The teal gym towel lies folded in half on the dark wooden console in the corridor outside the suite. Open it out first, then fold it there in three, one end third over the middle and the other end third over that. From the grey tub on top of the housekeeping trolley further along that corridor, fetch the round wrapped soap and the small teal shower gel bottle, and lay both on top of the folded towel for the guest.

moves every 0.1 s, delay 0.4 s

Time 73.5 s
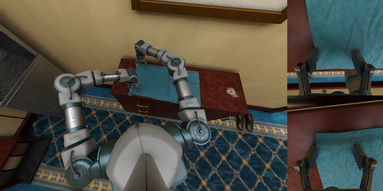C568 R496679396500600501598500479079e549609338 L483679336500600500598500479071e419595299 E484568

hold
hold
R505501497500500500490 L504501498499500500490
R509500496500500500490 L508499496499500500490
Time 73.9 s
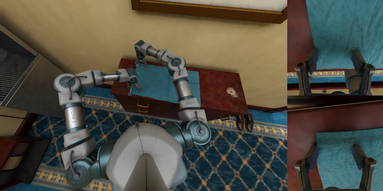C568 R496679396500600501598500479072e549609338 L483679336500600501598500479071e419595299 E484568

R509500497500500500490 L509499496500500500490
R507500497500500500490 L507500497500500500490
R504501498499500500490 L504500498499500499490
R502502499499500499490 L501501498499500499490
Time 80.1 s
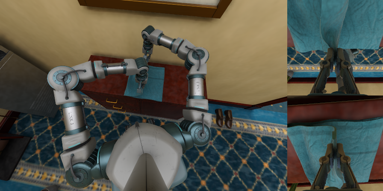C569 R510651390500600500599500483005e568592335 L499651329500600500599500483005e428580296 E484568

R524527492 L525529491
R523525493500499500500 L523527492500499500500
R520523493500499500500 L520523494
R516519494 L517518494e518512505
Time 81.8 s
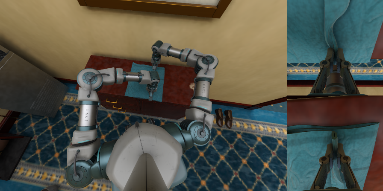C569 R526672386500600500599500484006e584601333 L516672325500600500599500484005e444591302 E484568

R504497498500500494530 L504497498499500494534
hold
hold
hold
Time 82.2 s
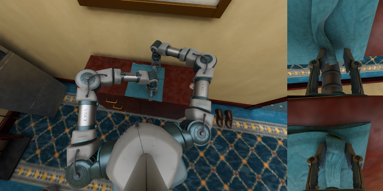C569 R529672386510599498598490484051e582600334 L519672325510599499598490484046e441593302 E484568

R499498499
hold
L499499499
hold
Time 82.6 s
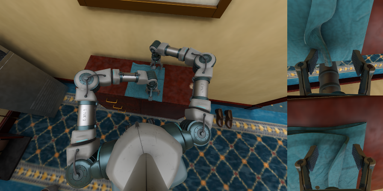C569 R530672385514599498598486484070e581599334 L520671324514599498598486484070e439594302 E484568

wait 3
R500498499 L501498499
hold
R500498499
hold
hold
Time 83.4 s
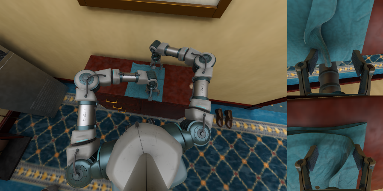C569 R530672386514599498598486484070e581599334 L520672325514599498598486484070e440594302 E484568

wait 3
R498500490 L500503499
R498502481500500499500 L501507499500500499500
R502502476 L507505497
R507500476499500499500e513497496 L514501495500500499500
R514499480499500498500e513495494 L519499495500500498500
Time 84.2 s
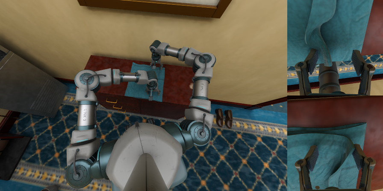C569 R530672386514599498598486484070e581599334 L520671325514599498598486484070e440594302 E484568

R518498485 L520498495500500498500
R520496489499500498500 L521497495499500498500
R522492492499500498500 L523493495500500497500e517501500
R525489493499500497500 L523489494500500496500e514498499
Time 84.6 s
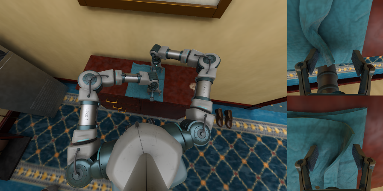C569 R532673377515599498597485484071e586599332 L524674324515599498598485484070e443596303 E484568

R524483494 L522483494500500495500
R517474497 L513474497
R509466501500500501500 L502465500500500500500
R502460508501500505500 L490459504501500504500
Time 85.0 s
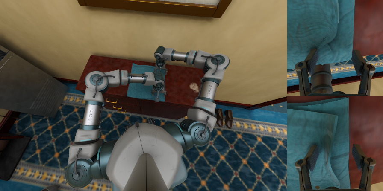C569 R541672372518598497597482484071e594596329 L534672322518598497597482484070e450597303 E484568

R498461512501500508500 L482460506501500507500
R498475507501500506500 L487475504501500506500
R499491502 L495491500
hold
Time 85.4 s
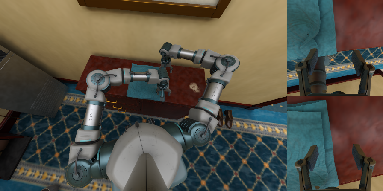C569 R548662371518598497597482484071e600593325 L539662322521598497596479484070e452593302 E484568

hold
R496500487500499499500 L477503503500500500460e483499500
R494500476500498499500 L454507507500499500460
R492499472500497499500 L445508508500499500460
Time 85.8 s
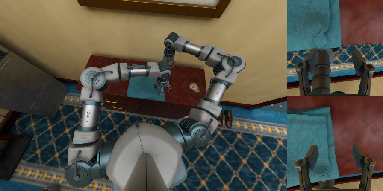C568 R548651375510599499598490484070e602591323 L535651324514599498598486484070e451587301 E484568

R490499472500497499500e505497496 L446508508500499500460
R490502469499497499500e503497497 L451509507500499500461
R488503466499497499500 L457510505
R484505461499497498500 L465512503499500499500
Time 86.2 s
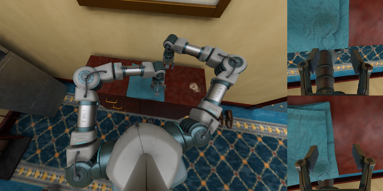C569 R547652370511599499598489485071e603590322 L525653325514599498598486485058e442586300 E484568

R480506455499496497500 L472512502e477509495
R478507452499496497500 L476514501500500499500e483508496
R477508451500496498500 L478514501500500498500
R479512454499495498500 L480514501
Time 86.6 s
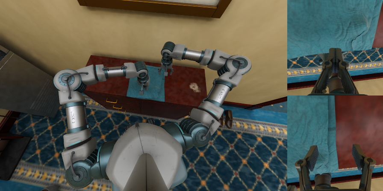C568 R543653357513599499599487490071e606589320 L504658329515599498598485486000e424589298 E484568

R481518460499495498500e480499512 L484514500500499499500
R486525470499496499500 L491514500500500499500
R491529479499497500500 L496515500
R495527488 L499514499
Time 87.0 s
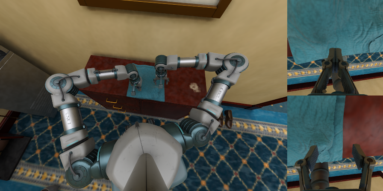C568 R534657337517599501598483496071e602588323 L493664330518598498597482486000e414593296 E484568

R497521494 L500512499
R499511497 L500507498
L500501498
hold
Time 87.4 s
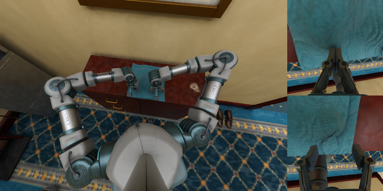C568 R529667324520598501598480502071e594590328 L489671330519598497597481486000e411597295 E484568

hold
hold
R500500499 L499501499
R500501499 L499503499
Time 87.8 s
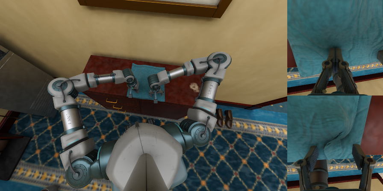C568 R528674322519598501598481503071e592593329 L489675330519598497597481486000e411599295 E484568

hold
hold
R500499499
hold
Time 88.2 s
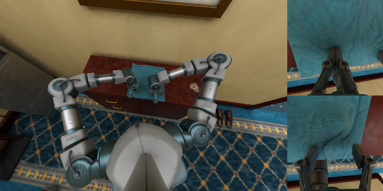C568 R528674322519598501598481503071e592593329 L489675330519598497597481486000e411599295 E484568

R501499499
R506498498
R510497497 L499501498
R511495497
R510493497
R509490496
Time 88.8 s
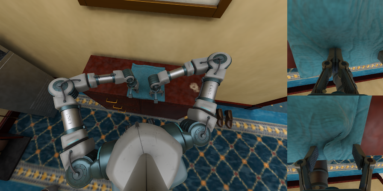C568 R529674322519598501598481503071e593594329 L489676330519598497597481486000e411600296 E484568

R510488495500501500500
R514489494500502499500
R517491493500504499500e517497489
R520493491500504500500e522499485
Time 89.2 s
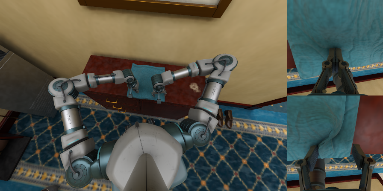C568 R534672321519598501598481503071e598593326 L488676330519598497597481486000e410600295 E484568

R523495490500504500500
R524492490500505499500
R521486493500506499500
R510475500500507499500
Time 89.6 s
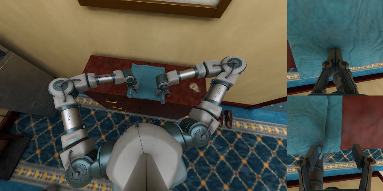C568 R541669319519598500598481499071e605593322 L488676331519598497597481486000e410601296 E484568

R500467505500506499500 L499501499
R497476504500504500500 L499501499
R498491501
hold
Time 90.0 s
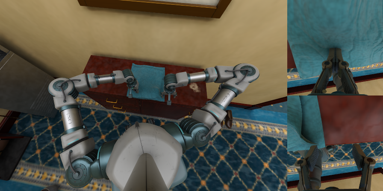C568 R550664316519598498598481491071e617594313 L488676331519598497597481486000e410600296 E484568

R499499499500500499500
hold
L500498499
R496500499 L503486503
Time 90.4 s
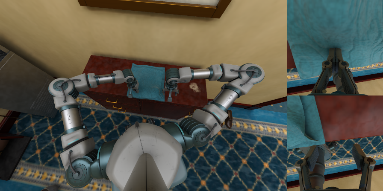C568 R550657318518598497597482486070e618592311 L488676331519598497597481486000e410600296 E484568

R493502498 L509474508500500499500e508489502
R492504498e491496507 L518474517500499498500e519491507
R491504498 L527480525500500497500e528501511
R491504499 L532485531500500497500e535507513
